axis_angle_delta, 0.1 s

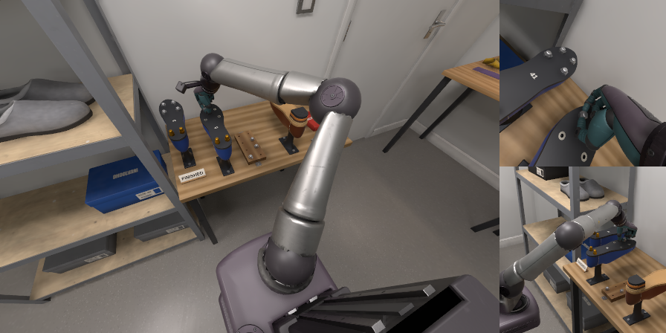R 660 30 169, -1 -1 -100, 98 19 -1, 4, tips 18 33 106, 18 61 108, 7 44 66, -10 41 58, -21 40 53. Base. Camera 10 122 627, 56 -25 -79, -40 -91 0

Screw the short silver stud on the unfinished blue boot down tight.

position: -0.2 0.0 -0.1; rotation: 0.01 -0.02 -1.00 36.5; gripper: 0.0; thumb: 0.1 0.8 -0.3; index: 0.2 -1.0 -0.5; middle: 0.0 0.0 -0.2; ring: 0.0 0.0 0.0; little: 0.0 0.1 -0.2
base: 0.0 0.0 0.0
